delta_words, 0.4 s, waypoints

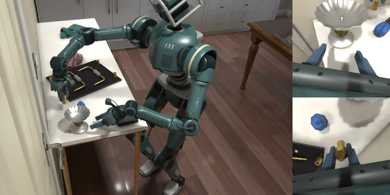R -392 975 1267, 0 100 0, -41 1 -91, 27. L -211 1020 1133, -85 52 6, 17 17 97, 74. Base. Camera 1066, 3 60 80, 100 -4 0

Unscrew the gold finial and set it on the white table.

R down 49 tipaway 0 close 27 L right 16 up 30 near 4 tipnear 28 cw 23 tipright 4 close 44
